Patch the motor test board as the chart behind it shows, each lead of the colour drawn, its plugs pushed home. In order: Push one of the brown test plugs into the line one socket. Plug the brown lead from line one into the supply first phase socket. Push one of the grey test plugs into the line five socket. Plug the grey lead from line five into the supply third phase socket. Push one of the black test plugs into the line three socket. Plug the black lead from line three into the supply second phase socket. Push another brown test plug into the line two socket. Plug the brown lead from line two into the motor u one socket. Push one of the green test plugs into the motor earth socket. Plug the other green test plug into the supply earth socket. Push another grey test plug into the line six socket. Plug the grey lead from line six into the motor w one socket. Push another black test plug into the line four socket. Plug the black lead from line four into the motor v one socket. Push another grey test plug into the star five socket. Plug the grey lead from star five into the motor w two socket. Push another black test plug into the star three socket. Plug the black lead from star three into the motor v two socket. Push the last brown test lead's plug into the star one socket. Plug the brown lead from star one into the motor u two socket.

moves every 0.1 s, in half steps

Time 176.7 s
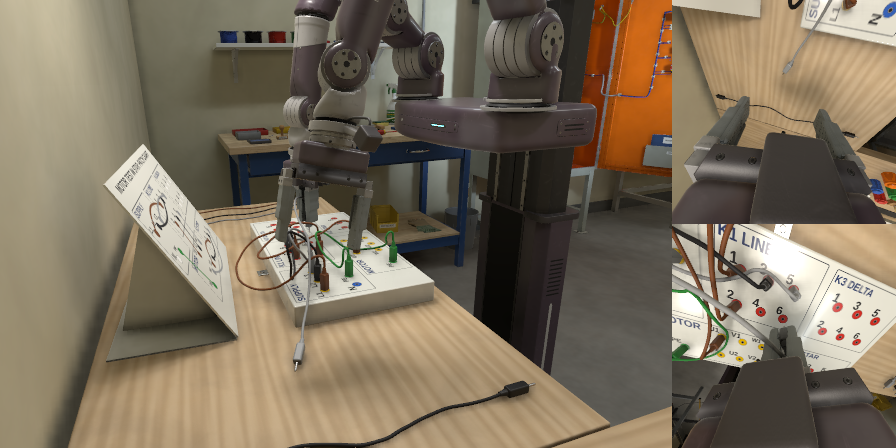C518 R478575484501600501424500565012e494451498 L486554387486597478594520527093e529440424

Re499504498 L483552445525500471500
L488564465530500480500
L491564477528500488500
L493548488517500497500
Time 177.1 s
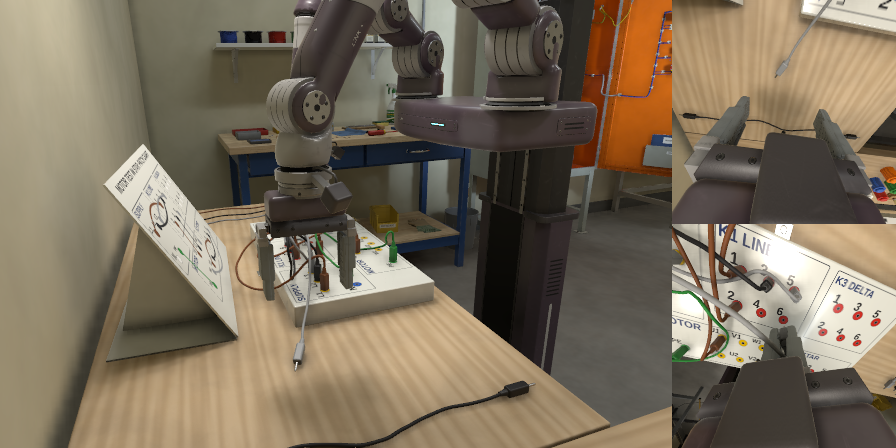C518 R478575484501600501424500565012e494451498 L484567379500600498596500529093e521456411

L497528495507500500500
L498510501
hold
L501498502
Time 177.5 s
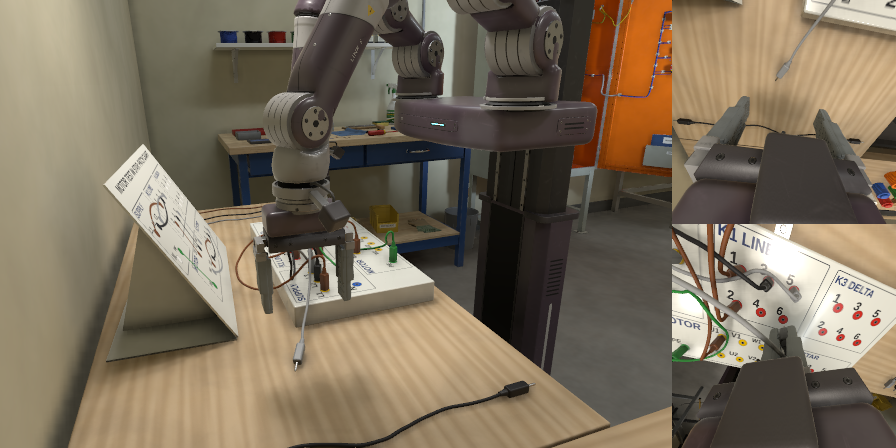C518 R478575484501600501424500565012e493451498 L484570379500600500596500529093e520461409

hold
hold
hold
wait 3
L500496504
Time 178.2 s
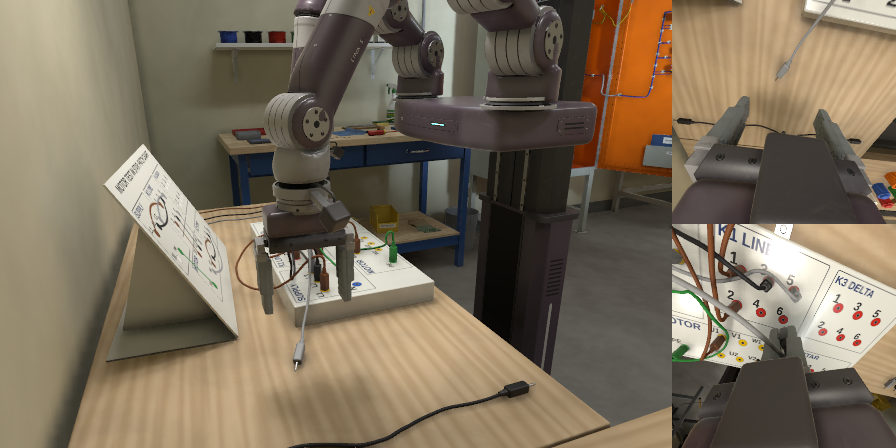C518 R478575484501600501424500565012e493451498 L484570379500600500596500529093e520461409

hold
hold
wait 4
R501508502 L499504505500504500460
R503516501 L496514512498510501460
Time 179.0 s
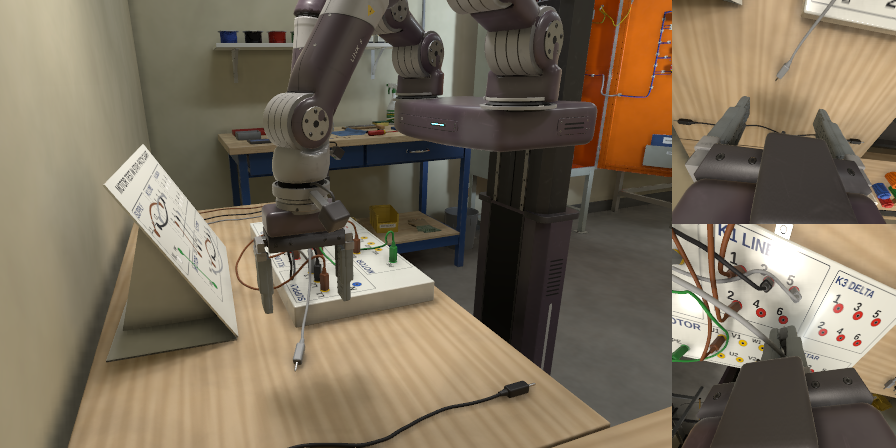C518 R478576484501600501424500565012e493452497 L483570379500600500596500528079e520461409

R503522501 L491530520498520501460
R501522502 L486542527500528500471
R499518503 L484550531500532500500
R497514499 L485548530498532501500
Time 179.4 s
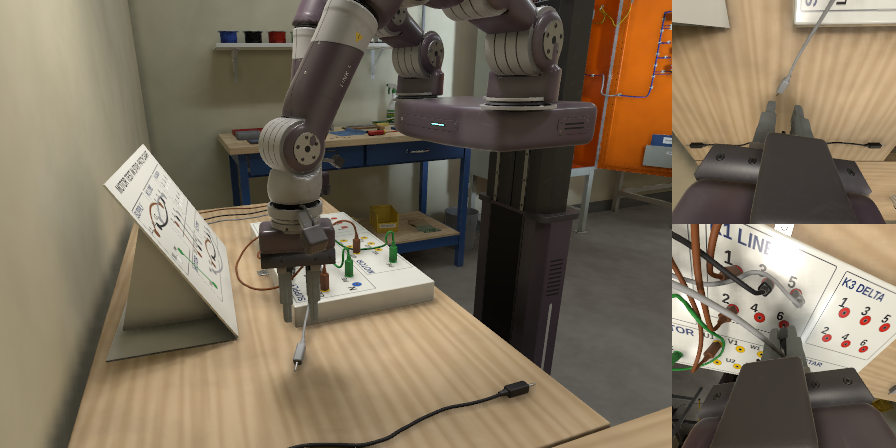C518 R478580484501600502424500565012e492456496 L481577383500600499599500513024e516468411

R500510500 L490534522499524503500
L495520515501516502500
R502502503498500501500 L498508508
hold
